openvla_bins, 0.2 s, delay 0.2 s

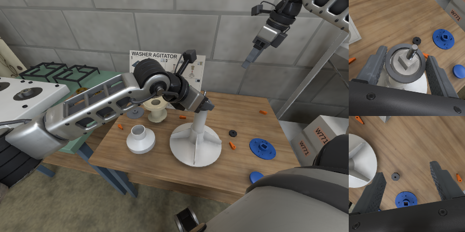R 289 -209 492, -19 56 81, 68 -52 52, 66. L 92 -48 414, 66 13 74, 55 59 -59, 57. Base. Camera 514, 0 -71 -71

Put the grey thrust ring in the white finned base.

128 128 128 128 128 128 154 128 148 148 128 128 128 110 128 128 128
